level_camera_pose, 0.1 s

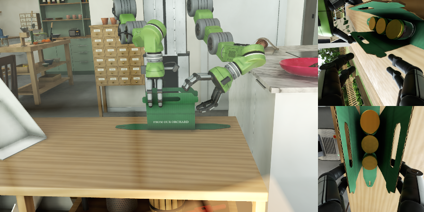R -22 307 1124, 0 100 0, -7 0 -100, 81, tips 19 -48 146, 18 49 147, -18 48 147, -18 -49 147. L 112 280 1037, -84 53 -11, 52 85 8, 80, tips 18 48 147, 18 -48 147, -18 -48 147, -18 48 147. Base. Camera 419, -1 28 96, 100 4 0
R494577531500600500493500400081t500500500i500500500m500500500r500500500 L528570509416553489552585508080t500500500i500500500m500500500r500500500 B500500500

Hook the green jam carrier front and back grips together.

R495577531500600500493500400081t500499501r500501500 L533570509416553488552585508080
